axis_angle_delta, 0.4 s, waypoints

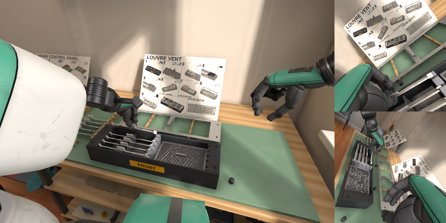R 426 -404 262, 11 15 -98, 54 82 19, 15, tips 15 32 124, 23 61 125, 6 62 125, -10 41 66, -21 39 60. L 524 -12 125, 11 -1 -99, -98 15 -11, 0, tips 15 -39 125, 24 -52 126, 6 -54 125, -10 -42 56, -22 -42 51. Base. Camera 24 -216 499, 84 12 -52, 14 -99 -1

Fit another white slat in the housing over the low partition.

right position: 0.0 0.0 0.0; gripper: 1.5; thumb: 0.0 0.0 0.0; middle: 0.0 0.0 0.0; little: -0.1 0.0 -0.1
left position: 0.0 0.0 -0.3; rotation: -0.15 0.01 0.99 0.7; gripper: 0.1; thumb: 0.2 -1.6 -0.5; index: -0.2 0.9 -0.3; middle: 0.0 0.7 -0.3; ring: 0.0 0.0 0.0; little: 0.1 0.1 0.1
